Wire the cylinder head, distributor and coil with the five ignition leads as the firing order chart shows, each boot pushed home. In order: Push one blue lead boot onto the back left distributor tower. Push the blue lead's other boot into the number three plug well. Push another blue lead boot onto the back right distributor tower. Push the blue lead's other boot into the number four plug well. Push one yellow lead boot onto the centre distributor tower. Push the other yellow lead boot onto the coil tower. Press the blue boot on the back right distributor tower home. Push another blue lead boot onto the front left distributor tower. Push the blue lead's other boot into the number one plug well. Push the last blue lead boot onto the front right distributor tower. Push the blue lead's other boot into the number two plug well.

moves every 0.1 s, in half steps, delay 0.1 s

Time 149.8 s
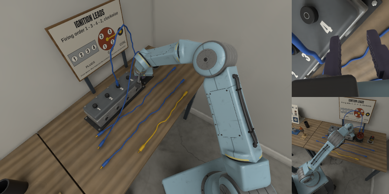C552 R475644397469590529595527518033e547563332

R463516416464514498500
R456514414464514498500
R454516410466514500500
R454516410466514500500
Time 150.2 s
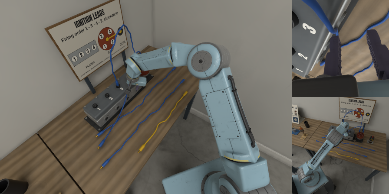C552 R465647375472596506596529498033e541564331

R454518410466514500500
R450518408466514500500
R448518409466514500500
R448518412467514499500e473522507
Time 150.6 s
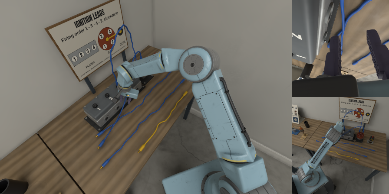C552 R454651355471594484595525480033e534566330

R448516412467514499500
R449518414466514500500
R448518416467514501500
R451518420467514501500
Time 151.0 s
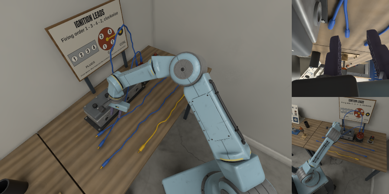C552 R442655336469588464591518464033e527572332

R453518426466514500500
R453518433466516500500
R452520436468514500500
R453522437471512501500
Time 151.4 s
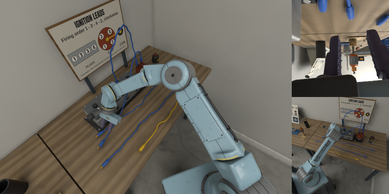C552 R432659321464577447587507450033e521581333

R455528443474512501500e474554511
R464532459484508502500e476548507
R475530478493502500500e480534502
R487516492
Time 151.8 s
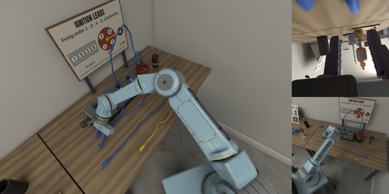C552 R424665311461570440584500445033e515590335

hold
hold
hold
R509510496498500501492
R517520490497498502500
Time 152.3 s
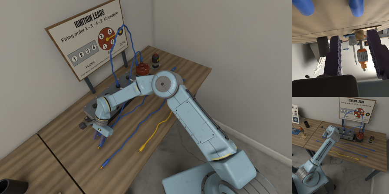C552 R423666311461569440584500445033e515591335

R516530491497498502500
R510534493497498502500
R505530497
R502524499
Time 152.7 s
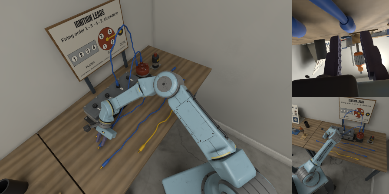C552 R426673309460567437584500446025e516596338

R500512500
hold
hold
R500500500500500500475
hold
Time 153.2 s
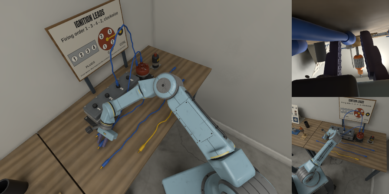C552 R426675309460567437584500447025e516597338

hold
hold
hold
hold
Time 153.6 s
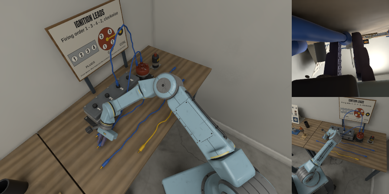C552 R427675309460567437585500447015e516597338

hold
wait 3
R503478505
R508454511503498500500
R516444523513492501500
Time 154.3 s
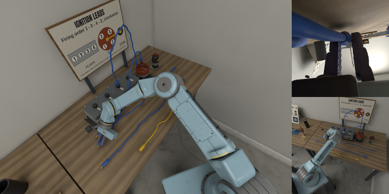C552 R427670310460567438585501447014e517593337

R521446534523486501500
R525452539528484502500
R526462540530482501500
R526468540530482501500e515456482
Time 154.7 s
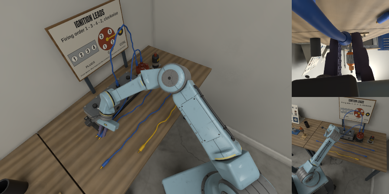C552 R433660318466578448590511458014e520581333

R527468545533482501500e517458483
R530468550531482502500e517458483
R531470554531480502500e517458483
R534472555530482501500e518462485
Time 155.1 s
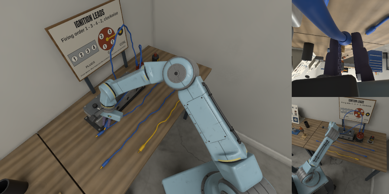C552 R438654328470587461594520473014e524574330

R534472555533482501500e521464485
R534474559533482501500
R535474563531482502500
R535476563531482502500
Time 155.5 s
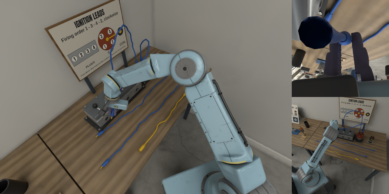C552 R446648341474594479596525493014e528566327

R534478562531482502500
R535480563530482501500
R535482563530482501500
R533480565531482502500
